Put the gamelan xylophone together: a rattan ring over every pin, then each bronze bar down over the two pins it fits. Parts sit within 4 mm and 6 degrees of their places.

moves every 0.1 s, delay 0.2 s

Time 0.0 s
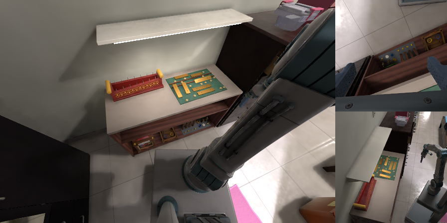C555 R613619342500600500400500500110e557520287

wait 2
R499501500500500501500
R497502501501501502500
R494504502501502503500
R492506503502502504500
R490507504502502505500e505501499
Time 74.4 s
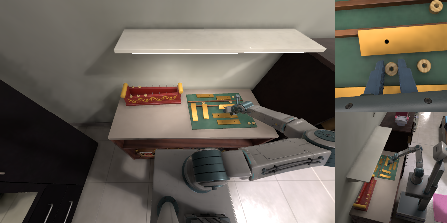C555 R620688385497586550600500505020e632593280

R470461508e490470507
R456472512e489474517
R449480515e488479524
R447484515e487483528
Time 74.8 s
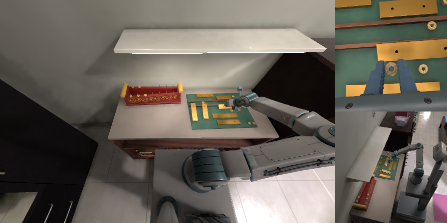C555 R614671387497587550600500505020e629581280

R446486515e487487529
R446487515e487489530
R447487514e485490531
R447486514e483490532
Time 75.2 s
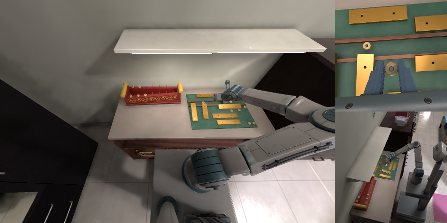C555 R591664392497587550600500505020e624573290

R447486515e481492534
R446487515e480494535
R446489515e477495536
R446490515e475496536
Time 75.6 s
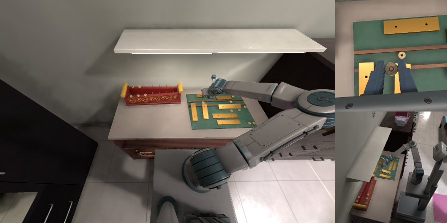C555 R569658398497587550600500505020e616569304

R446491515e473498536
R446494515e471500537
R445497515e468502537
R445499515e466504536
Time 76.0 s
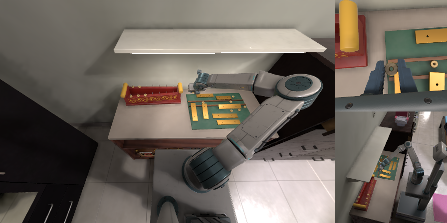C555 R546654404497587550600500505020e606567319

R445499514e464506535
R446499514e463507533
R446500515e461508531
R445500515e458509529
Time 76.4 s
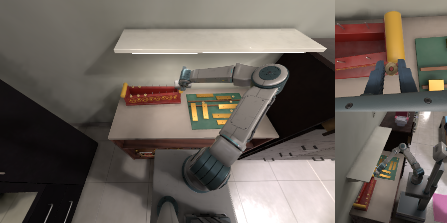C555 R522653410497587550600500505020e591569335

R445500515e457511527
R446499515
R446500515
R445499515
